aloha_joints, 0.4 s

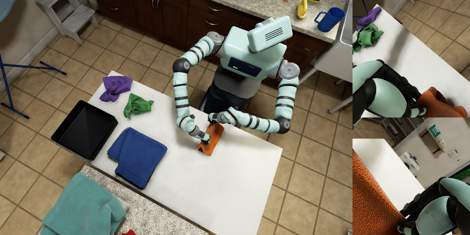R joints 116 42 -119 68 -5 49 71, 623 -20 895, 8 28 -96, 1 96 28, 3, tips 13 27 104, 19 43 106, 3 42 107. L joints 86 35 -54 96 114 -94 13, 486 -26 896, 0 17 -99, 0 99 17, 3, tips 13 -26 105, 18 -42 105, 3 -42 106. Torso joints 158. Base. Camera 972 -49 2014, -34 -16 -93, -45 89 1
[1.499, 0.603, -0.943, 1.675, 1.996, -1.640, 0.230, 0.04, 0.013, -0.026, 0.105, 0.018, -0.042, 0.105, 0.003, -0.042, 0.106, 2.023, 0.732, -2.069, 1.186, -0.087, 0.863, 1.233, 0.04, 0.013, 0.027, 0.104, 0.019, 0.043, 0.106, 0.003, 0.042, 0.107, 0.158, 0.000, 0.000, 0.000]

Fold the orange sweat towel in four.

[1.509, 0.403, -1.027, 1.500, 1.859, -1.594, 0.218, 0.01, 0.019, -0.068, 0.081, 0.015, -0.016, 0.090, 0.005, -0.028, 0.097, 1.842, 0.834, -1.991, 1.168, -0.091, 0.939, 1.032, 0.00, 0.018, 0.064, 0.083, 0.013, 0.014, 0.088, 0.005, 0.025, 0.097, 0.158, 0.000, 0.000, 0.000]
